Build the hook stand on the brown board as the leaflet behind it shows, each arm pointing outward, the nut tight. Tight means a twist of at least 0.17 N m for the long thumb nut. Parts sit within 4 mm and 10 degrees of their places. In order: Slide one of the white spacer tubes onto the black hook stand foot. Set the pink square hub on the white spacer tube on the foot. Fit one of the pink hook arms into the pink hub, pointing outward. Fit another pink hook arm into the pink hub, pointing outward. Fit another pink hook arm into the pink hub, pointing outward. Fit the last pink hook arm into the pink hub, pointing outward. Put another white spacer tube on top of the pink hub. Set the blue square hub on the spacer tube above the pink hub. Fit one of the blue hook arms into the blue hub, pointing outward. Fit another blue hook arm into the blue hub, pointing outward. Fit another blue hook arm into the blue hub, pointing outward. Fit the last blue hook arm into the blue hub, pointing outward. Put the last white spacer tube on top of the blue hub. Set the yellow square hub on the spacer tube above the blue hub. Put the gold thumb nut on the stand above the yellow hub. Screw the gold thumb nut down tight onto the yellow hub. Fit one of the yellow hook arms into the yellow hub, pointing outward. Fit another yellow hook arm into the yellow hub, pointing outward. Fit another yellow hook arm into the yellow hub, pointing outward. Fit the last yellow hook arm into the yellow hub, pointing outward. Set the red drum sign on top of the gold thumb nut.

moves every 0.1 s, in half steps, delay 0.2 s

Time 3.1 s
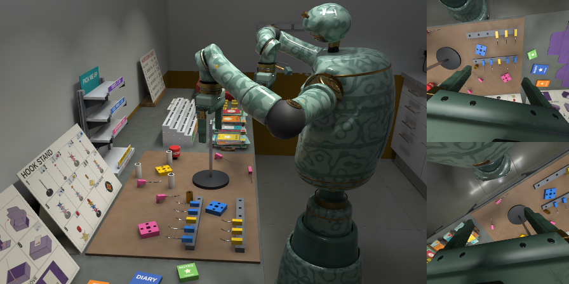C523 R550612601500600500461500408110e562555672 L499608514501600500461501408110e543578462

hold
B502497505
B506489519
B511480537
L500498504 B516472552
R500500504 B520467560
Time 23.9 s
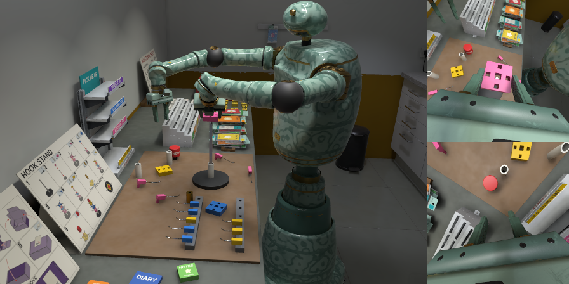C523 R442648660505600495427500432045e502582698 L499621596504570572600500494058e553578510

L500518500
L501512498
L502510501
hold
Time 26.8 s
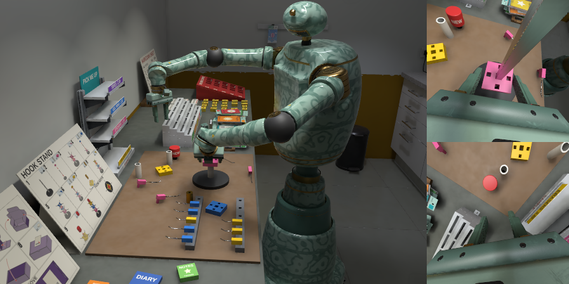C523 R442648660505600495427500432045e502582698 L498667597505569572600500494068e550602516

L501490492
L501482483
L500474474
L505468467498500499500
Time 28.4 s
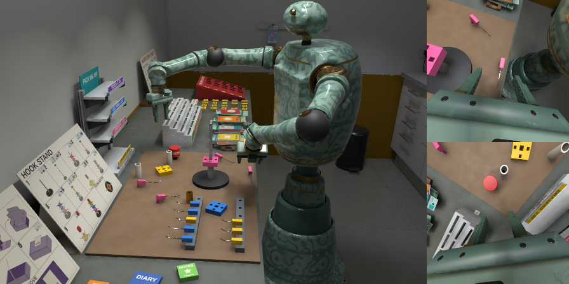C523 R442648660505600495427500432045e502582697 L538669596499574567600500501068e571596500

L499528513508498501500
L497514503
L497504501
hold
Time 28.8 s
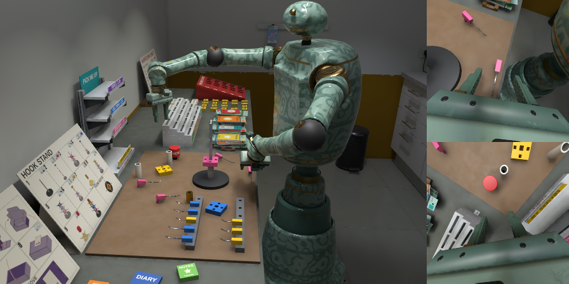C523 R442648659505600495427500432045e502582697 L540677600498570572600500503068e570604503

hold
L502506505500500500462
L501512513501500498500
L499520523
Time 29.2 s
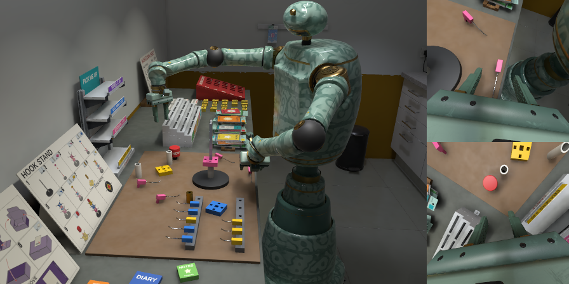C523 R442648660505600495427500432045e502582697 L540677601497570572600501503068e569604503

L499526530
L499528528
L502522522
L503514514
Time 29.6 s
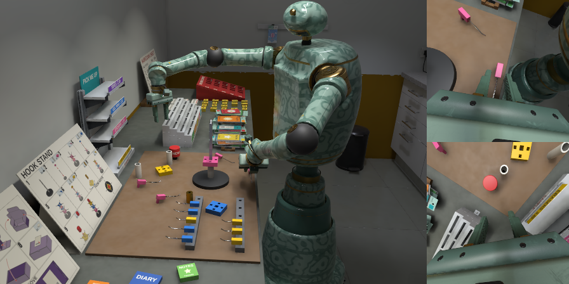C523 R442648660505600495427500432045e502582697 L540682606498569572600499503030e566608507

L501508509
hold
hold
hold
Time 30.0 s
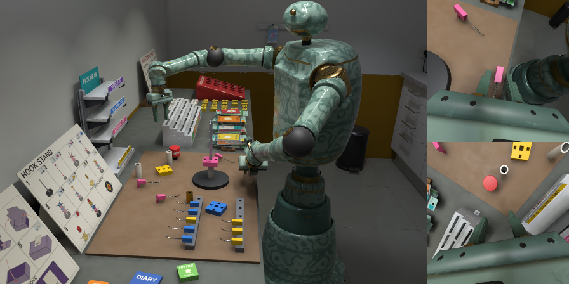C523 R442648660505600495427500432045e502582697 L540685609498569572600500503030e564612509

hold
L500500500500500500470
hold
L503500499
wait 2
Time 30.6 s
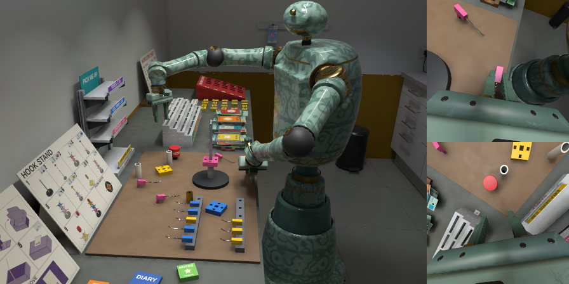C523 R442648660505600495427500432045e502582697 L540685609498569572600500503013e564612509

hold
L502498501
L502492501
L500486500
L500478500496504500500
L504470502489510500500
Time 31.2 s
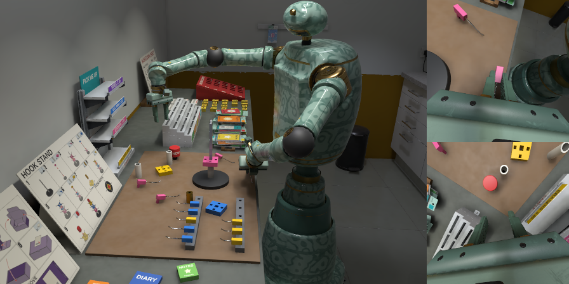C523 R442648660505600495427500432045e502582697 L540685609498569572600500503013e564612509

L506470500478524502500e453458515
L509474499466540503500
L504480500458556508500
L499486502453570513500
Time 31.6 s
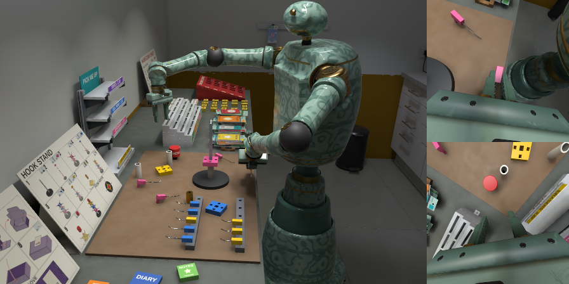C523 R442648659504600495427500432045e502582697 L541679609504575566600500494013e559606510

L490488504457580519500
L479486509465586522500
L471484512471588523500
L463482515479590524500
